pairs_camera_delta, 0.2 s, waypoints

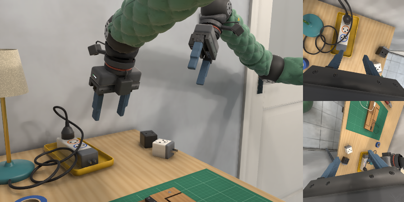R 123 -76 811, -31 91 -27, -36 -37 -86, 86. L -106 29 741, -24 84 48, 78 -13 61, 60. Camera 322, 1 -98 -21

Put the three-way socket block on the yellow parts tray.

R: position x=+0 y=+0 z=+0 rotation rx=+0.0 ry=+0.0 rz=+0.0 | L: position x=+7 y=-11 z=+2 rotation rx=+0.0 ry=+0.1 rz=-0.2
